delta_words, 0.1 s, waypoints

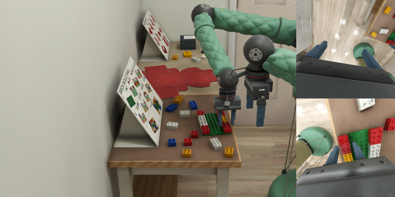R 295 851 1481, 0 100 1, -100 0 -3, 43. L 299 583 1064, 0 100 0, -1 0 100, 110. Camera 894, -3 43 90, 100 6 0

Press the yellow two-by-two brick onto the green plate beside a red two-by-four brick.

R left 71 up 8 near 65 cw 1 L down 1 tipaway 0
